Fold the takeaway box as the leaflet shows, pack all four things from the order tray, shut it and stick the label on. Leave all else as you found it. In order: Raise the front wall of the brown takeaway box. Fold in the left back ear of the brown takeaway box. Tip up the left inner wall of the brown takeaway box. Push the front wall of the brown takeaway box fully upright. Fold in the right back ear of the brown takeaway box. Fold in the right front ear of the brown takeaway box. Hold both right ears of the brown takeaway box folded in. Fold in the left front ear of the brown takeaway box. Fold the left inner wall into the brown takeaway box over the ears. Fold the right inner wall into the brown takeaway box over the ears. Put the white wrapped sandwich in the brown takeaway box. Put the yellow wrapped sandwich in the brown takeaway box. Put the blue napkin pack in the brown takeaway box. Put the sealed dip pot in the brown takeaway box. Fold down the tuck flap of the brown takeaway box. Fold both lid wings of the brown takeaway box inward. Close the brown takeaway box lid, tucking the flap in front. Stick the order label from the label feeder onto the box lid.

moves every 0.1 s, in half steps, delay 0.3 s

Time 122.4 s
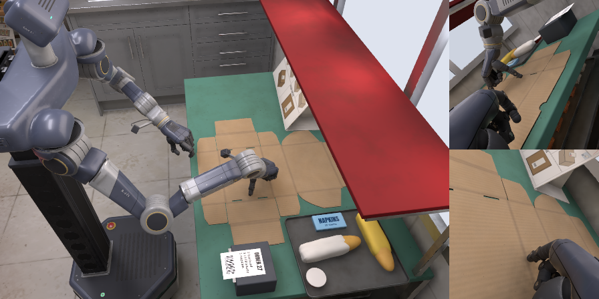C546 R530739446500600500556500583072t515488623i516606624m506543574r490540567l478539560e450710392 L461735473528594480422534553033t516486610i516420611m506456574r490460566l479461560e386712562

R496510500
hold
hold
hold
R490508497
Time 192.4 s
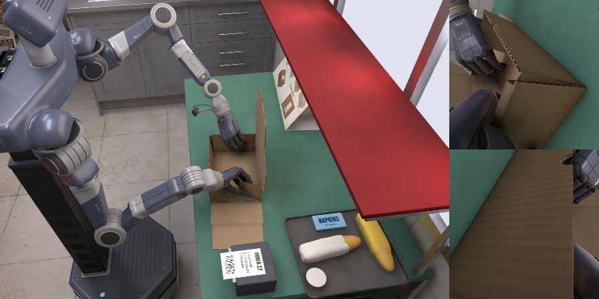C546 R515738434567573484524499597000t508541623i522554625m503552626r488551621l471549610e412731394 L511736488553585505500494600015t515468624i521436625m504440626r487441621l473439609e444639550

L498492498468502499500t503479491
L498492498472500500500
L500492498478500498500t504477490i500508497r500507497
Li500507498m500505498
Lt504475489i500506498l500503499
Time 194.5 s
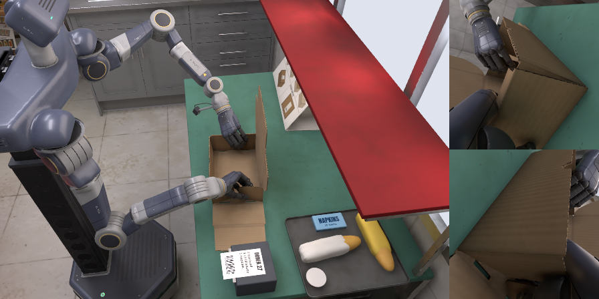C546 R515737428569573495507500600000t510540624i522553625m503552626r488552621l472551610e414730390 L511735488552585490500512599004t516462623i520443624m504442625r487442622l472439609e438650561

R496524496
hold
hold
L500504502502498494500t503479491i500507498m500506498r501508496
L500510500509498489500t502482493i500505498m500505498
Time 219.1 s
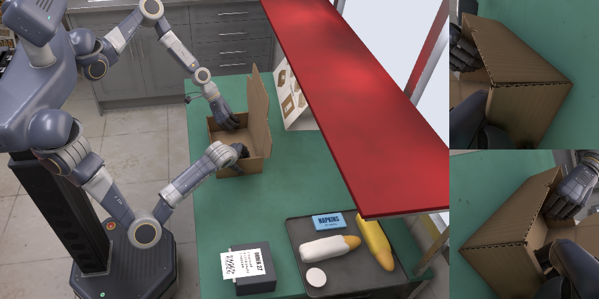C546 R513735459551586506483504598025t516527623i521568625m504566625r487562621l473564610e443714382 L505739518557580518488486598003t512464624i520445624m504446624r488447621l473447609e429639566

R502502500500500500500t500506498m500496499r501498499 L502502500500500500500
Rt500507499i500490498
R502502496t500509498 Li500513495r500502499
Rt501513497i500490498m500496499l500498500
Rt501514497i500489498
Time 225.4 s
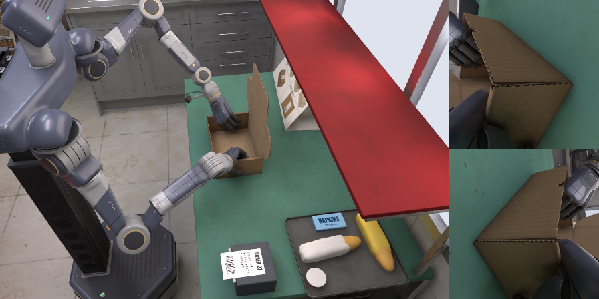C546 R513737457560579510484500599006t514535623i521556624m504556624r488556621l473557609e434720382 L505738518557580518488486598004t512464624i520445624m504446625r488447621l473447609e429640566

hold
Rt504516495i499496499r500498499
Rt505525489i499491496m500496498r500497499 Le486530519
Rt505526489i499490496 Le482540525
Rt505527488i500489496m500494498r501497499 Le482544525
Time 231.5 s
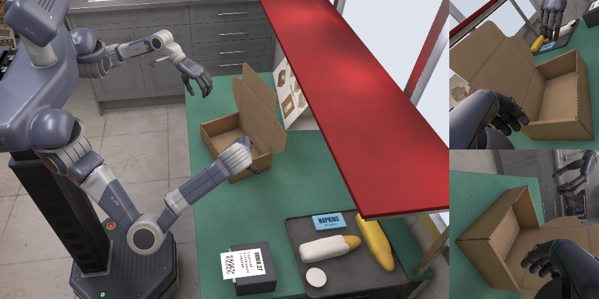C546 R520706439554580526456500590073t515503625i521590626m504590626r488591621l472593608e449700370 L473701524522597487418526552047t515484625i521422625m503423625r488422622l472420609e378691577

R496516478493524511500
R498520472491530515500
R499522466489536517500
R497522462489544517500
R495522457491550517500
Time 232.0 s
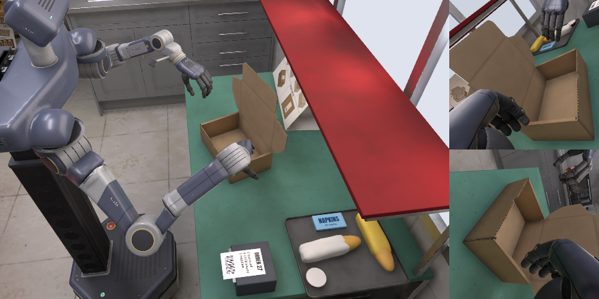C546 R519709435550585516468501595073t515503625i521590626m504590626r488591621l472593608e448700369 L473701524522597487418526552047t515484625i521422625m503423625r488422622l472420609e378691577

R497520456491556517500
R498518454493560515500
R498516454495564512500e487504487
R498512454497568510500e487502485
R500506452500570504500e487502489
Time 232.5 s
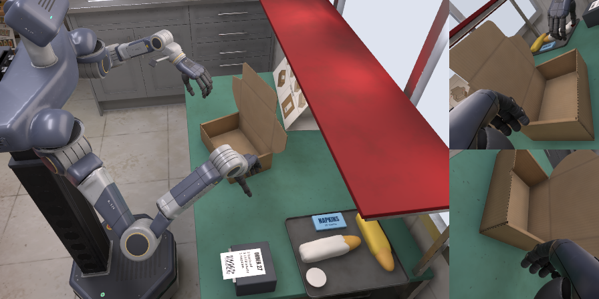C546 R519716422534593486516509598073t515503625i521590626m504590626r488591621l472593608e444702366 L473701524522597487418526552047t515484625i521422625m503423625r488422622l472420609e378691577

R502502454504570500500e485506491
R501500456506568496500e485506491
R501496458509566493500e485506491
R503490460511564487500e485504489
R503486464513560485500e487504491
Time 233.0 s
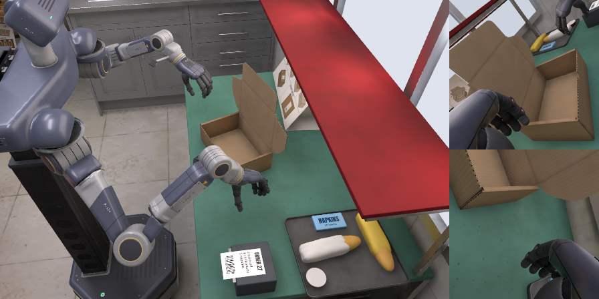C546 R518718409514595471571511570073t515503625i521590626m504590626r488591621l472593608e440704363 L473701524522597487418526552047t515484625i521422625m503423625r488422622l472420609e378692577

R503486468513556483500e489504493
R504484472514550481500e489504493
R504482474514544481500e489504493
R502482476514536481500e490504495
R502484480511530483500e492502495
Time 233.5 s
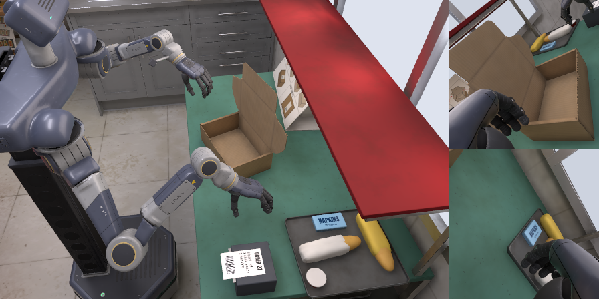C546 R519716400511596475597496525073t515503625i521590626m504590626r488591621l472593608e437705361 L473701524522597487418526552047t515484625i521422625m503423625r488422622l472420609e378692577

R501486486511524487500e494500498
R501488490509518489500e496500498
R499492492505512492500
hold
hold
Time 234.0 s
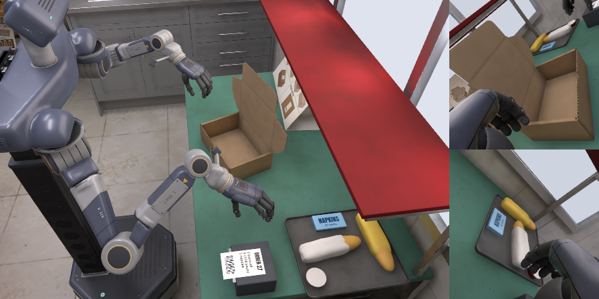C546 R520712395519596482597479491073t515503625i521590626m504590626r488591621l472593608e434705360 L473701524522597487418526552047t515484625i521422625m503423625r488422622l472420609e378691577

hold
B500498503
B498490512
B496478525
B495467537
B494457548
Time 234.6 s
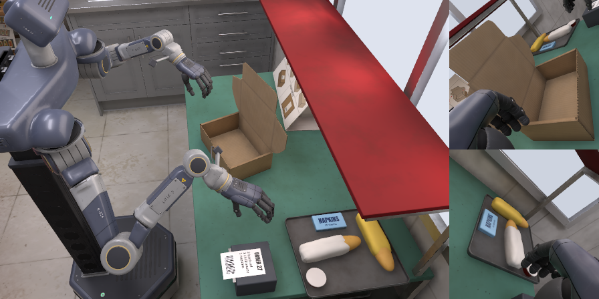C546 R521711394521596483596476486073t515503625i521590626m504590626r488591621l472593608e434706359 L473701524522597487418526551047t515484625i521422625m503423625r488422622l472420609e378692577

B493449557
B492442565
B492438570
B492435574
B492435574
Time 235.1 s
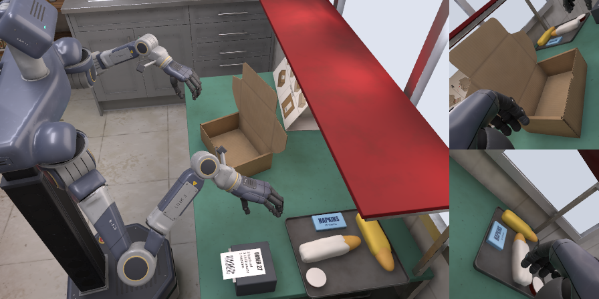C546 R528711398524596486597476501073t515503625i521590626m504590626r488591621l472593608e448706351 L461701519524597490412526539047t515484625i521422625m503423625r488422622l472420609e360691557

B492436572
B493440568
B493445562
B493453553
B494462543
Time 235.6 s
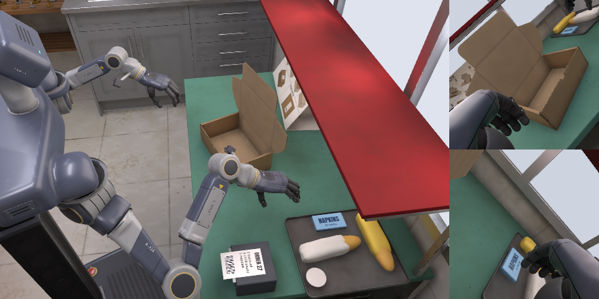C546 R541711408527596493593476527073t515503625i521590626m504590626r488591621l472593608e476706341 L443701506526597497404526513047t515484625i521422625m503423625r488422622l472420609e335692515

B496473531
B498484519
hold
hold
hold
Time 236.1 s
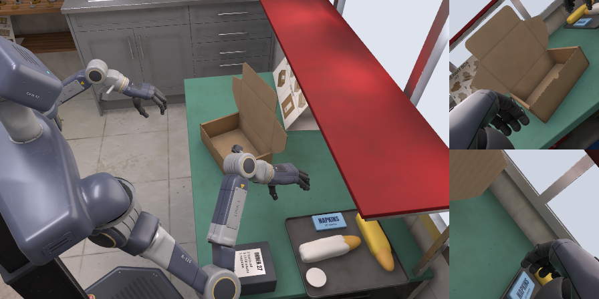C546 R548711416527596498587476544073t515503625i521590626m504590626r488591621l472593608e497706339 L434701494526597503404526495047t515484625i521422625m503423625r488422622l472420609e325692482

hold
hold
hold
hold
hold
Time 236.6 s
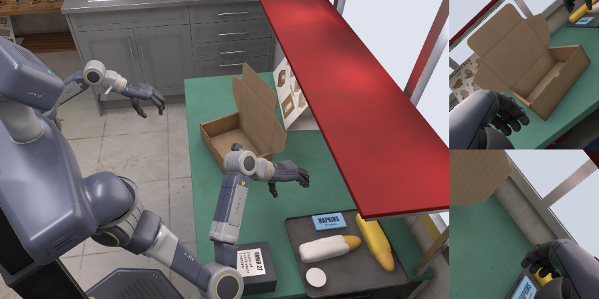C546 R548711418528596498586476545073t515503625i521590626m504590626r488591621l472593608e497706339 L433701495526597502404526494047t515484625i521422625m503423625r488422622l472420609e325692482

R505500490500492500500t500499500i500502500m500502500r500501500l500502499
R514502477500480500500
R527504460498466500500
R536506449498456500500r500501500
R541506443498450500500
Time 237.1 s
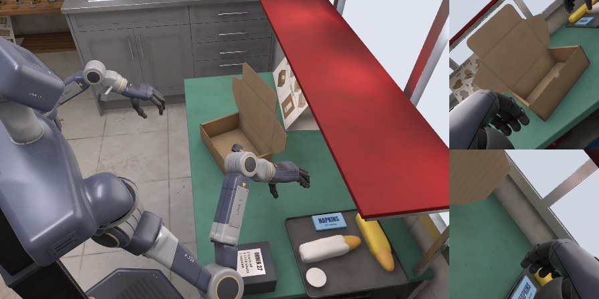C546 R549711416527596499584476549074t515502625i521591626m504591626r488592621l473593608e496706335 L433701495526597502404526494047t515484625i521422625m503423625r488422622l472420609e325692482

R541508441498446500500
R543508441498446500500e494472449
R545506441500446500500
R545506439500446500500
R543506441498446498500
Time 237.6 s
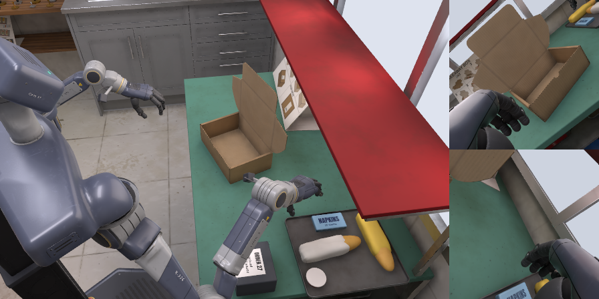C546 R559713403525596508555478581075t515502625i521592626m504592626r488593621l473592608e491703320 L433701495526597502404526494047t515484625i521422625m503423625r488422622l472420609e325692482

R543506443498446498500
R542506445498446500500
R540506449498448500500
R536506451498452498500
R527504460498462498500
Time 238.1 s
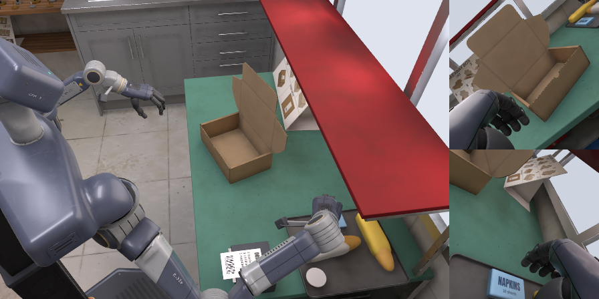C546 R570715389520596518514479597075t515502625i521592626m504592626r488593621l473592608e496696318 L433701495526597502404526494047t515484625i521422625m503423625r488422622l472420609e325692482

R520502472498474498500
R509500483498486500500
hold
R498500498
hold
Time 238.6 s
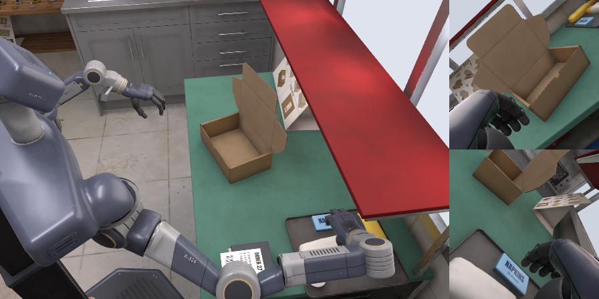C546 R579717378512596523476480595075t515502625i521592626m504592626r488593621l473592608e508681329 L433701495526597502404526494047t515484625i521422625m503423625r488422622l472420609e325692482

hold
R498510502
R498526506
R497546510500502500500
R497562514500504500500t500502500i500498500m500498500r500497500l500496501e493524508
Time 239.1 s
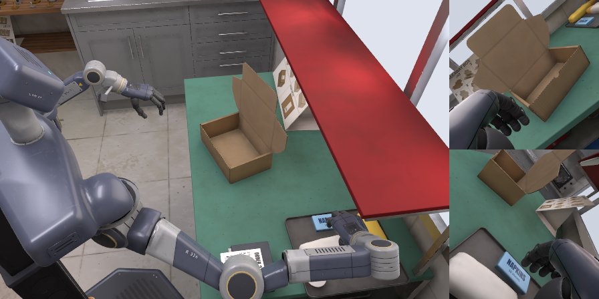C546 R579718377512597523474481595075t515502625i521592626m504592626r488593621l473592608e509680330 L433701495526597502404526494047t515484625i521422625m503423625r488422622l472420609e325692482

R495562514t500510500i500490500m500489500r500488500l500488501
R495556512t500511500i500488500m500488500r500487500l499488500
R495540508t500511500i500489500m500488500r500488500
R496526506t500510500i500495500m500495500r500495500l499499499
R498514502t500503500i500495500m500494500r500495500l500498500
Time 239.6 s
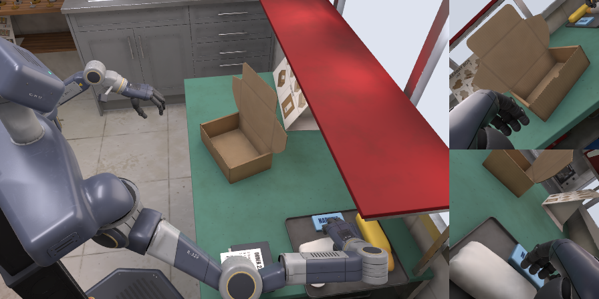C546 R579731380512597522476481595064t515507625i521586626m504586626r488585621l473583610e508684332 L433701495526597502404526494047t515484625i521422625m503423625r488422622l472420609e325692482

Rt501504499i499497499m500498499r500499500
Rt502512499i499493499m500497499
Rt502521497i499491499m500496499r500498500
hold
Rt502521497i500488499m500493499l500497500
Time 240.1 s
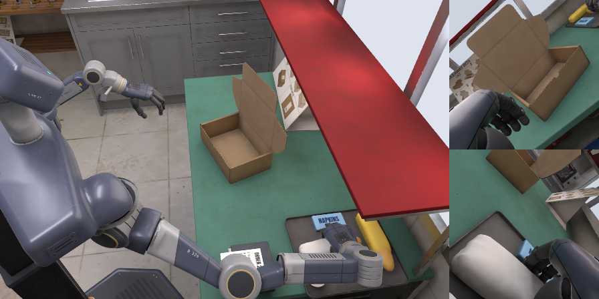C546 R579736381512597523476481595052t515512624i521579625m504579625r487578621l473577609e508687334 L433701495526597502404526494047t515484625i521422625m503423625r488422622l472420609e325692482

hold
hold
R498490496t501521497
R499472492
R501444488
R499424488500502498500
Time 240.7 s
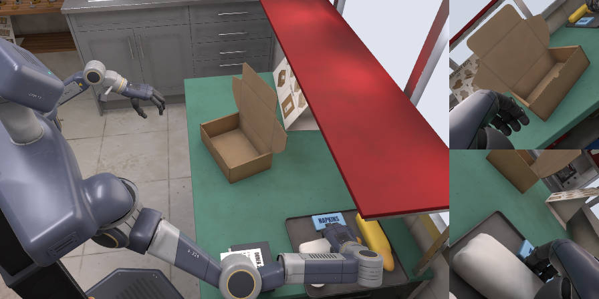C546 R579736381512597523476481595050t515513624i521579626m504578625r487578622l473574609e508687334 L433701495526597502404526494047t515484625i521422625m503423625r488422622l472420609e325692482

R490418497500510498500e489490461
R479430508502522500500
R468454524502534500500
R461476537502542500500
R454484549502548500500
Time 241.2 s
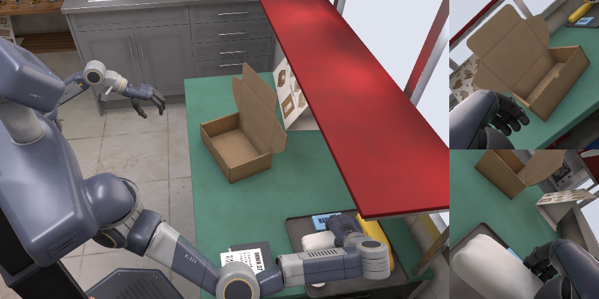C546 R578721379514597522481481596050t515513624i521578626m504578626r487578622l473574609e507684328 L433701495526597502404526494047t515484625i521422625m503423625r488422622l472420609e325692482

R447486556502552498500
R445486560504554498500e460536479
R445486560504556498500t499521496r500497500
R445486558504556500500
R445486558504556500500
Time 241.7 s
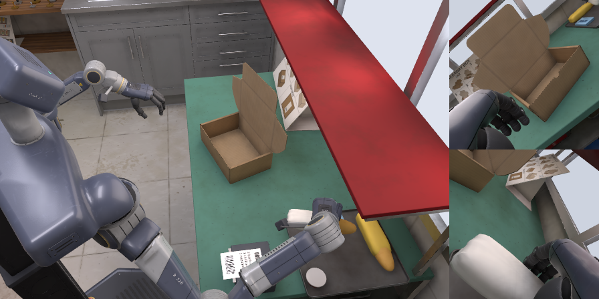C546 R567715391523596514523480595050t515513624i521578626m504578626r487578622l473574609e495696317 L433701495526597502404526494047t515484625i521422625m503423625r488422622l472420609e325692482

R447488558502556498500
R449488558502556498500
R449488560502554498500
R449488562502550498500
R446492570502538498500
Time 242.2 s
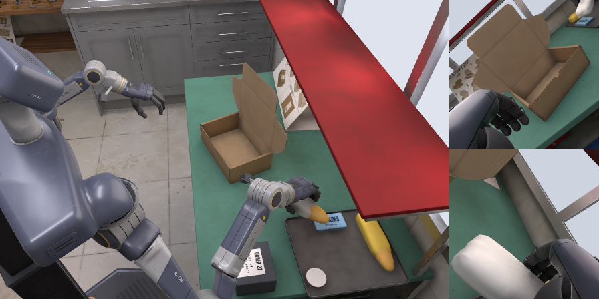C546 R554713407529596503567477571050t514513624i521578626m503578626r487578622l473574609e492703320 L433701495526597502404526494047t515484625i521422625m503423625r488422622l472420609e325692482

R445494582502524498500e535486593
R447498590502512496500e529482593
R444500596e519484594
R444500598502500496500e511484595
R444498598502498496500e504482597
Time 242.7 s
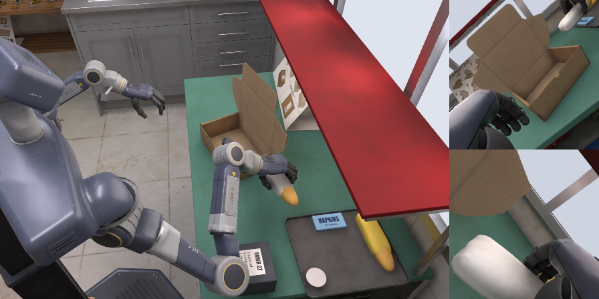C546 R539711429531595496587474542050t514513624i521578626m503578626r487578622l473574609e502702348 L433701495526597502404526494047t515484625i521422625m503423625r488422622l472420609e325691482

R444500598502498496500e496480598
R444500600502500496500e488478599
R444500598502500496500e480476599
R444500598502500496500e472476596
R444498596502500496500e465476591
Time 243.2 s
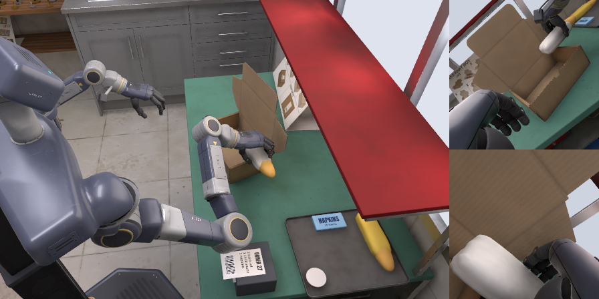C546 R524711457534594497586470542050t514513624i521578626m503578626r487578622l473574609e502697375 L433701495526597502404526494047t515484625i521422625m503423625r488422622l472420609e325691482

R447498592504498496500e459474587
R456498575504498496500e463478567
R470498552e468484548
R484498525502500498500e482490527
R496498506
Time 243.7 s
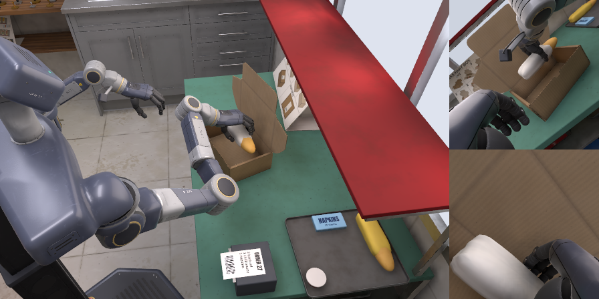C546 R511712481537593499585467542050t514513624i521578626m503578626r487578622l473574609e495692395 L433701495526597502404526494047t515484625i521422625m503423625r488422622l472420609e325692482

R500498498
hold
hold
hold
hold
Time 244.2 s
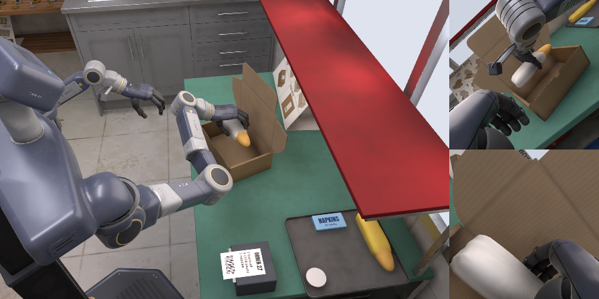C546 R508712486538592499584466541050t514513624i521578626m503578626r487578622l473574609e491689402 L433701495526597502404526494047t515484625i521422625m503423625r488422622l472420609e325692482

R500496494
hold
R500498496
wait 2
R506514500
R512534503
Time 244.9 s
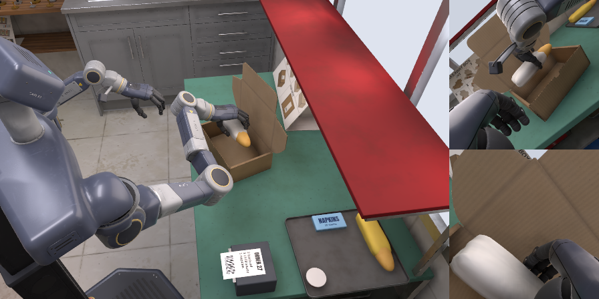C546 R508712486538592499584466541050t514513624i521578626m503578626r487578622l473574609e491690402 L433701495526597502404526494047t515484625i521422625m503423625r488422622l472420609e325692482

R518558503
R520574506
R514576503
R506568500t501516498i500492499m501495499r500497499e488518497
R500552498t500505500i500497500m500498500r500499500e492512499
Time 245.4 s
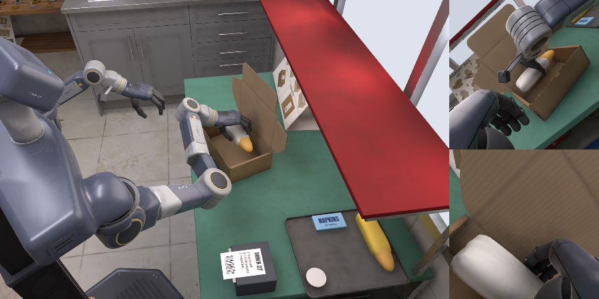C546 R512724488538593499584466542050t514513624i521578626m503578626r487578622l473574609e489694400 L433701495526597502404526494047t515484625i521422625m503423625r488422622l472420609e325692482

R498534496t500499500i500501500m500501500r500501500l500501500
R496516496t500498500i500502500m500502500r500503500l500503500
R496506496t500497500i500503500m500504500r500504500l500504500
Ri500503500
Rt500496500l500502500
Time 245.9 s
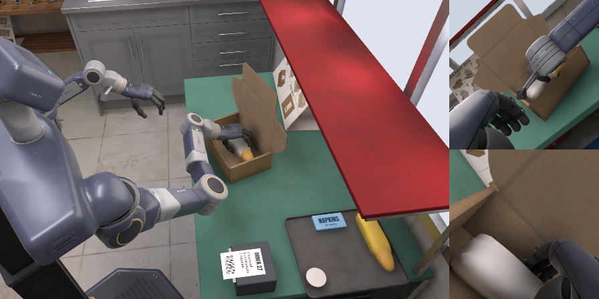C546 R513736488538592499584465541053t514512624i521579626m504579626r487579622l473574609e487698399 L433701495526597502404526494047t515484625i521422625m503423625r488422622l472420609e325692482

Rt500495500
Rt500494500
Rt501492500i500502500m500502500r500503500l500504500
R496500496502500496500l500506500
R496496494507500491500t501492500i500501500r500502500
R495490492511498485500t502493500l500503500
R495486490516498477500t501500500i500497499m500497499r500497500l500501500
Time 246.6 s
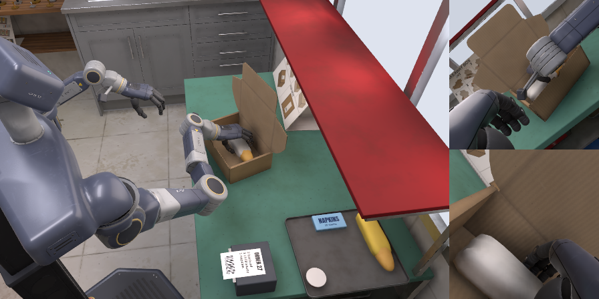C546 R513736488538592500584465541057t514511624i521584626m504584626r487584622l473580609e487698399 L433701495526597502404526494047t515484625i521422625m503423625r488422622l472420609e325692482

R495482490516500471500t501507500i500499499m500498499
R496482494516500471500t500516499i500496499m500497499l500499500
R504486500514498475500t501522498i500492500m500495500
R516492505509498483500t500502500i500498500m500499500r500495500l500495500
R521496508505500490500t500492501i500502501r501500500l499500500
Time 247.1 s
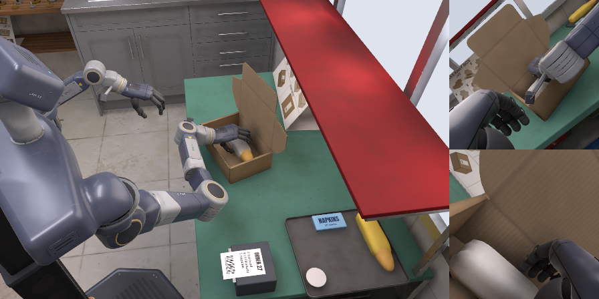C546 R512733487553584509576448537059t515508624i521582625m504582625r487583622l473585609e487701396 L433701495526597502404526494047t515484625i521422625m503423625r488422622l472420609e325692482

R520494506502500498500t499486501r500501500
R506482500497500508500t500482500i500510501m500509501r500510500l500510499
R492462493491502517500t500490500i500504500m500504501r500504500l500504500e513478507
R481436488484502529500t500490499i500509499m500510500r500510500l501506499e517464513
R477420480477502536500t500497500e517458515
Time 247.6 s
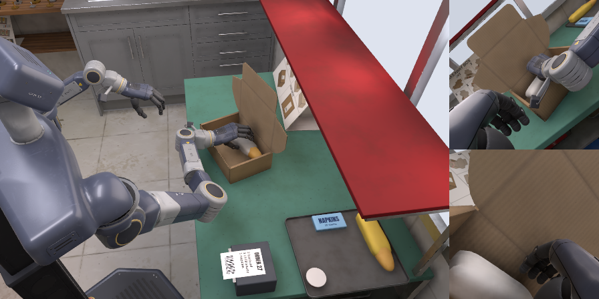C546 R516731489564575516568435534053t515513624i521581626m504581625r488581622l472583609e487701396 L433701495526597502404526494047t515484625i521422625m503423625r488422622l472420609e325692482

R487424461479502532500t500499500e522468502
R505444440484502525500i500502500l500501500e530482480
R530468420491500515500l500501500
R550486404497500510500l500502500
R556498396500500506500l499502499
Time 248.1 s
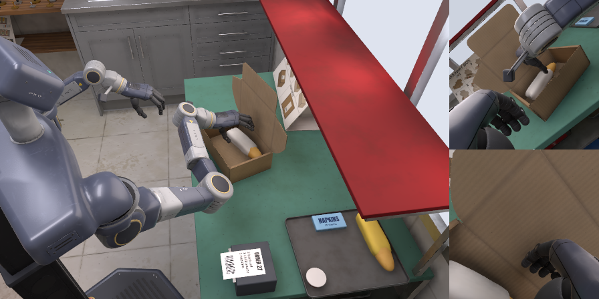C546 R511715484543590503582460540077t515500624i521591625m504592625r487593622l473591608e492693398 L433701495526597502404526494047t515484625i521422625m503423625r488422622l472420609e325692482

R554498396500500504500e530524404
R552498396498500504500l499502499e524518404
R554496396498500506500e514518405
R554498398e504520404
R554498398500500504500e495518405
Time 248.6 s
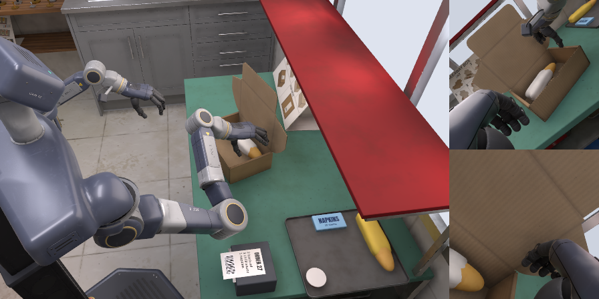C546 R524711457534594500585469542077t515501624i521592625m504592625r487593622l473591609e502699371 L433701495526597502404526494047t515484625i521422625m503423625r488422622l472420609e325692482

R554498396498500506500e489516409
R556496398e485512415
R564498407500502504500e482508424
R571500417500504504500e485502439
R584504430500508504500e493494459
